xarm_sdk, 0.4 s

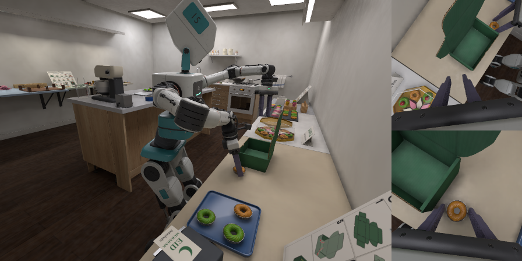R 408 -190 837, 32 5 -94, 15 -99 0, 73. L 525 153 1031, 6 -20 -98, -88 -47 4, 35. Base. Camera 374 -955 1290, -22 91 -34, 97 25 4
right.set_servo_cartesian([408.0, -190.4, 837.0, -179.9, -19.1, 8.6])
right.set_gripper_position(484)
left.set_servo_cartesian([524.6, 153.2, 1031.2, 177.6, -12.0, -61.5])
left.set_gripper_position(233)
base.move(0.0, 0.0, 0.0)

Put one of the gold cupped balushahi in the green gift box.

right.set_servo_cartesian([408.1, -190.6, 837.3, -179.9, -19.2, 8.6])
right.set_gripper_position(391)
left.set_servo_cartesian([524.7, 153.1, 1031.4, 177.6, -12.1, -61.5])
base.move(-0.1, 0.0, 0.0)
